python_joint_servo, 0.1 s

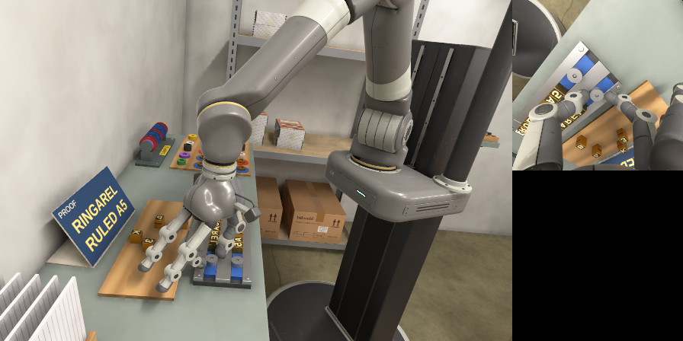R joints -29 30 -17 109 0 49 -31, 556 133 43, 0 0 -100, 93 38 0, 26, tips 0 -26 175, 30 124 157, 0 24 178, -30 125 156. Torso joints 684. Base. Camera 726 636 463, -40 -83 -39, -91 38 13
arm.servo_j([-0.514, 0.528, -0.305, 1.910, 0.003, 0.853, -0.534])
arm.gripper.move(0.026)
arm.move_thumb(0.000, -0.026, 0.175)
arm.move_index(0.030, 0.124, 0.157)
arm.move_middle(0.000, 0.024, 0.178)
arm.move_ring(-0.030, 0.125, 0.156)
torso.move(0.684)
base.move(0.000, 0.000, 0.000)

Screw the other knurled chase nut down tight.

arm.servo_j([-0.517, 0.540, -0.305, 1.916, 0.015, 0.833, -0.518])
arm.move_thumb(0.000, -0.025, 0.176)
arm.move_middle(0.000, 0.022, 0.178)
torso.move(0.683)
